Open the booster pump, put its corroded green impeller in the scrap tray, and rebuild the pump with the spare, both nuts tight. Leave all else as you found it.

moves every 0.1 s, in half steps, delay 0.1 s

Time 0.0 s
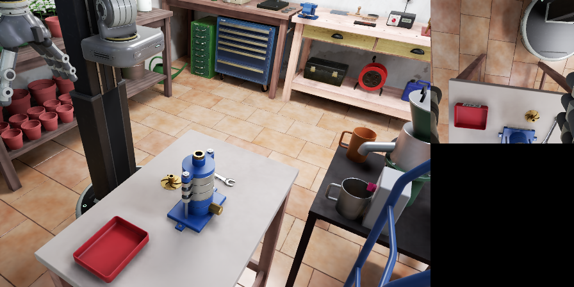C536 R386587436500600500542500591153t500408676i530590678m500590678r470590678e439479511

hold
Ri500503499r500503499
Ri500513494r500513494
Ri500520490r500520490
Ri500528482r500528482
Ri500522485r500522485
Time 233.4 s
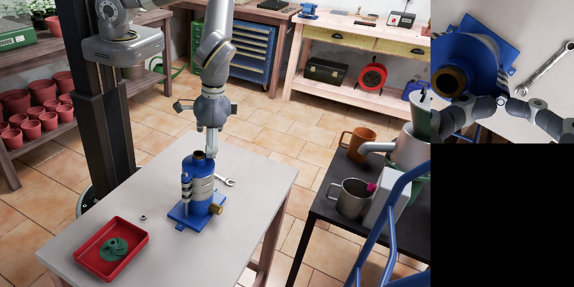C536 R501628429500600499495501600009t500481658i530611668m500514660r470612667e497529524

R500502500500394500500
R500500500500390500500t500497500m500503500
R498498500500392500500
R500498498500394500500t500500499i500502498m500502500r500503498
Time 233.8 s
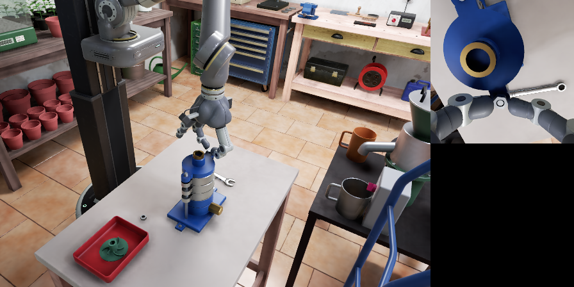C536 R501629429500600500429500570017t500478658i530613666m500517660r470611668e491520519

R500498498500394500500t500501500i500506495r500508494
R500500498500392500500i500511491m500500501r500513489
R500500500500392500500t500503499i500508494m500496498r500510491
R500500500500400500500t500504500i500506495m500497500r500508493
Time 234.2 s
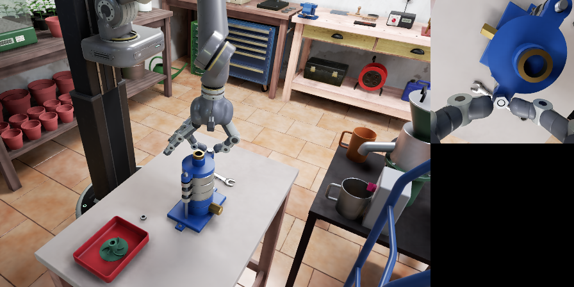C536 R501629429500600500400500496018t500478658i530619662m500519660r470617664e484512514

R500498500500440498500t500505500m500495500
R500500500500490498500m500496501
R500502500500546500500t500504500m500495500r500503497e520518514
R500502502500588500500t500501499m500497498
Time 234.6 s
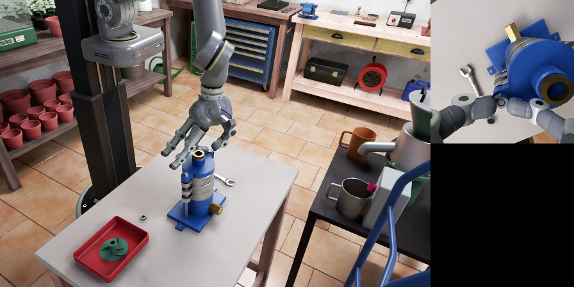C536 R501628429500600500412500452010t500481658i530622660m500515660r470623658e479508511

R500502502500606500500t500505496i500500499m500490494r500498502
R500502502502610500500t500503498i500498502m500493496r500497503
R500502502502608500500i500498502m500494497r500497503
R500502502500606500500t500504498i500499500r500497502
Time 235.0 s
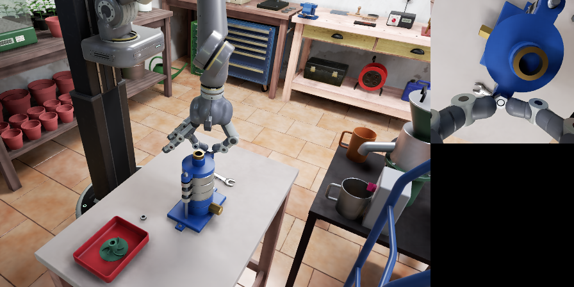C536 R501628429500600500403500523010t500481658i530618663m500514660r470621661e486515516

R500502502500606502500i500499500m500494497r500497502
R500502502500606502500t500506497i500499501m500492496
R500502502500606500500i500493505m500491496r500501499
R500502500500600500500t500505498i500494504m500493497r500503498
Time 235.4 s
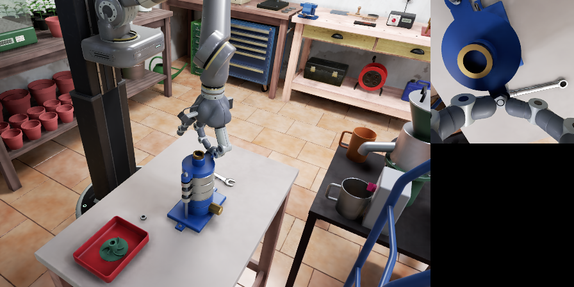C536 R501628429500600500450500587010t500481658i530617663m500514660r470613667e493523521

R500502500500564500500t500502499i500499501m500498499r500502499
R500502500500516500500t500499500i500505496m500501500
R498502500500458500500t500497500m500503500
R498502500500414500500t500496500m500504500
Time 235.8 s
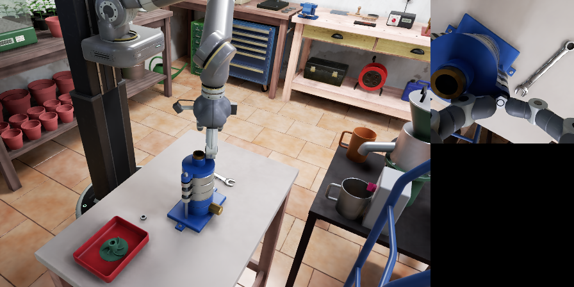C536 R501628429500600500495500600010t500481658i530616665m500514659r470614666e496529523

R500500500500394500500i500499500
R500498500500392500500i500499500
R500498498500392500500i500506495m500502500
R500500498500392500500t500501500i500511491r500506496
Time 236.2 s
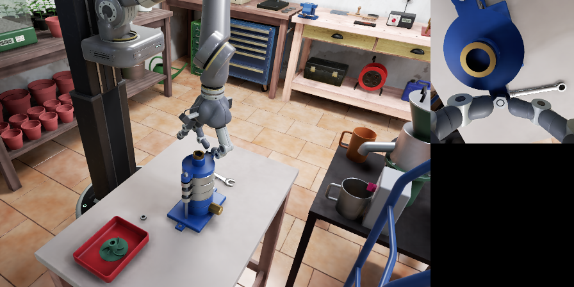C536 R501629429500600500429500571017t500477658i530609670m500517660r470614666e491520519

R500500498500392500500i500513490r500508493
R498498500500392500500i500515488r500510491e472470478
R498498500500392500500t500503499i500511491m500497499r500506495
R500500500500402500500t500504500i500509492m500497500r500507494
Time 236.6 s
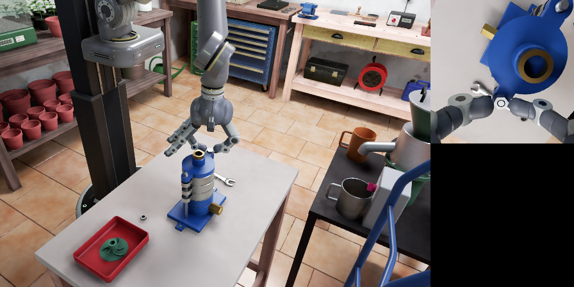C536 R501629429500600500400500496017t500478658i530616664m500519660r470618663e484512514

R500500498500442500500t500505500m500496500
R500500500500490500500i500502498m500496501r500503497
R500500502500544500500t500499501m500496501
R498502502500588500500t500501499m500497499
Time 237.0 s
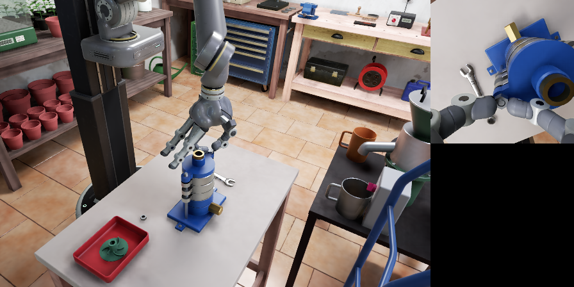C536 R501629429500600500412500453011t500482658i530624657m500515660r470624657e480509511

R500502502500606500500t500502498i500496503m500496497r500497503
R500502502500608500500t500505498i500494505m500495497r500494505
R500502502500608500500i500493505
R500502502500606500500i500495504r500497503
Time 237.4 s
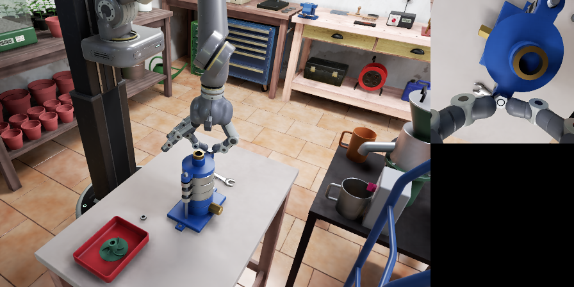C536 R501628429500600500403500523010t500481658i530621659m500514660r470622659e487515516

R500502502500606500500t500505498i500495504m500494498r500495503
R500502502500606500500t500506497i500496503m500493497r500495504
R500502500500606500500i500495504
R500502500500598500500t500505497i500497502m500494497r500497502
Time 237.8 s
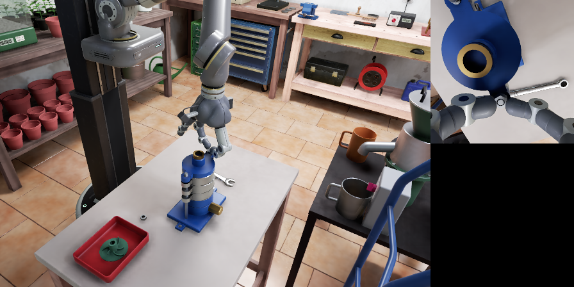C536 R501628429500600500450500587010t500481658i530615664m500514660r470615664e493523521

R500502500500562500500t500501499i500501500m500498499r500500499
R500502500500524500500t500499500i500503498m500501500r500502498
Rt500497500m500502500
Rt500496500m500504500
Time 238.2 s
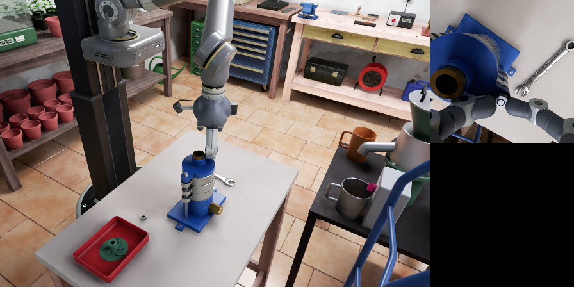C536 R501628429500600500497500600010t500481658i530615665m500514660r470614665e497529524

hold
Rt500499500i500503497m500503500r500503498
R498500502500492500500i500506495m500502500r500506496
R498500500500454500500i500507494r500507495
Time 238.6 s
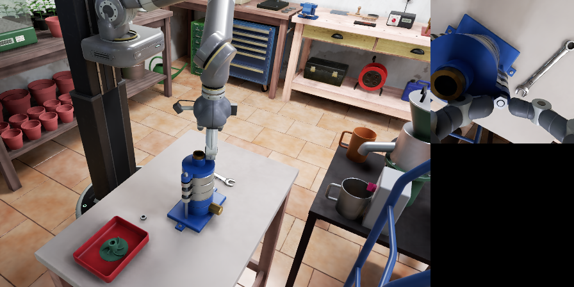C536 R501629429500600500497500600017t500478658i530616664m500518660r470616664e497530523

R498500500500414500500i500506495r500505496
R498498498500396500500
R498498498500392500500r500501499
R500498500500392500500i500501499r500501499
